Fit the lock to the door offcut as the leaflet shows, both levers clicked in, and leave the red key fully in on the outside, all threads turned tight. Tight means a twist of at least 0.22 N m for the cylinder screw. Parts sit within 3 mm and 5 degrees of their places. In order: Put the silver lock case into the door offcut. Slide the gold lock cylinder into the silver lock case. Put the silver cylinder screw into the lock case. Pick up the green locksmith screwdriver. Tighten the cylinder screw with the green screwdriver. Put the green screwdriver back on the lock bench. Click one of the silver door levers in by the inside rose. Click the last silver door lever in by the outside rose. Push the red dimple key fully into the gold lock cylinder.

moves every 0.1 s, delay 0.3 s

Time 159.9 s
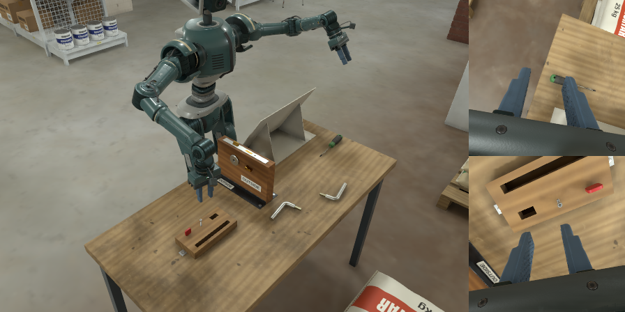C537 R477741509499600500417499445033e427661559 L639682682547582467441501419039e583668763

hold
hold
hold
R501511499
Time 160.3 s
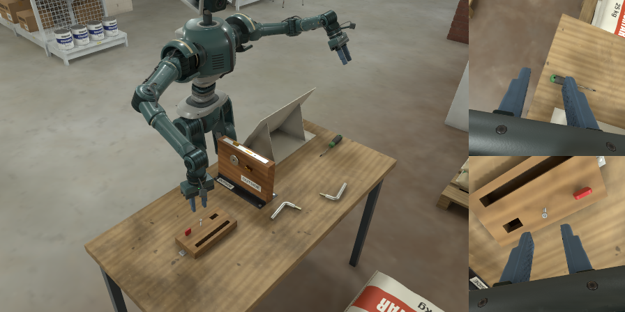C537 R474746507500600500415500448033e427663559 L639682682547582467441501419039e583668763

R502522498
R502529498501499499500
R501529499
R501527500e514509498
R501521500
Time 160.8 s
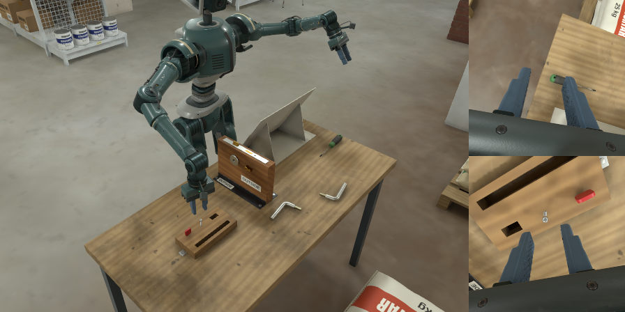C537 R475752507500600500415500448033e431666558 L639682682547582467441501419039e583668763

R500511500 L501500500
hold
R500500500
hold
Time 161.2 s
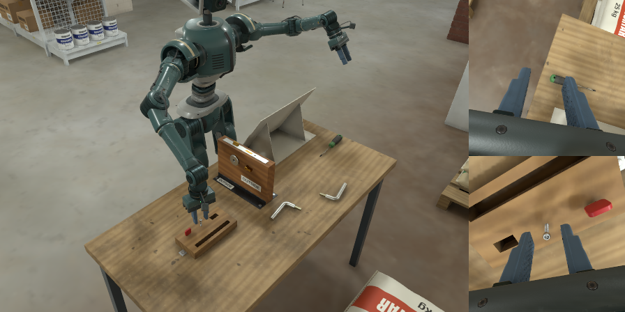C537 R475763507501600501415501447033e435669557 L639682682547582467441501419039e583668763

R500500500500500500467
hold
hold
hold
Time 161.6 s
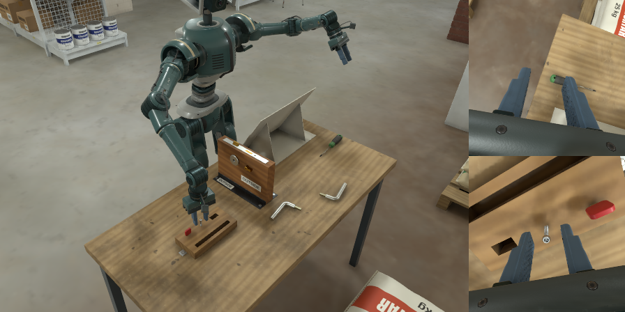C537 R475763507501600500415501447030e435669557 L639682682547582467441501419039e583668763

hold
hold
R500498500
R501488499
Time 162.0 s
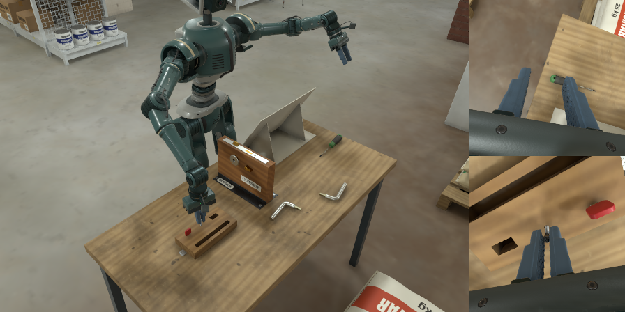C537 R475763507501600500415501447008e435669557 L639682682547582467441501419039e583668763

R501477497
R501470498
R502467502500499500500
R506459507499496501500
